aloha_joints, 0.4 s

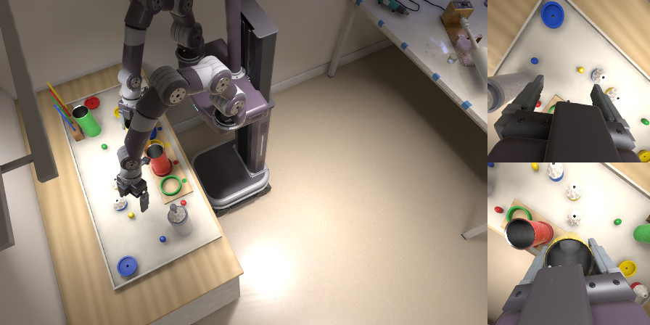R joints -31 6 37 103 13 12 -24, 406 33 1006, 28 23 -93, 68 -73 3, 75. L joints 12 19 37 86 -17 21 31, 511 311 982, 28 17 -95, 47 -88 -2, 94. Torso joints 750. Base. Camera 362 883 2101, -22 -42 -88, -89 46 0
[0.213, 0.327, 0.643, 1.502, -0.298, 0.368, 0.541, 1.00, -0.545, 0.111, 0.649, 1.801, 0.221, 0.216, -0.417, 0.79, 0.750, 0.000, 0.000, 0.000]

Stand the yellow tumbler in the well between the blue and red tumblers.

[0.308, 0.645, 0.560, 1.159, -0.366, 0.448, 0.695, 1.00, -0.599, 0.159, 0.683, 1.782, 0.263, 0.244, -0.488, 0.69, 0.750, 0.000, 0.000, 0.000]
